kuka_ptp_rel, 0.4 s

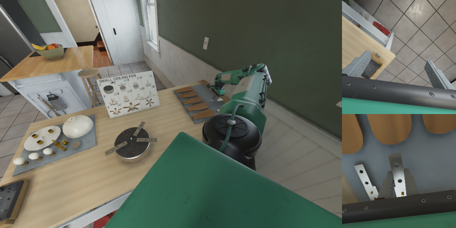R joints 78 93 -120 46 -57 62 -109, 243 -933 61, 0 1 -100, 80 -60 0, 21. L joints -17 114 21 110 113 -84 26, 479 462 368, 0 0 -100, 0 100 0, 110. Torso joints 746. Base. Head -55 45. Camera 101 -69 679, 41 -58 -71, -82 -58 0

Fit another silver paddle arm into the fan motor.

R: PTP_REL {A1 -1.15, A2 8.70, A3 12.86, A4 26.21, A5 -18.95, A6 1.71, A7 33.93}
R: GRIP(0.0)
L: PTP_REL {A1 -0.30, A2 0.23, A3 0.12, A4 -0.12, A5 0.11, A6 0.15, A7 0.00}
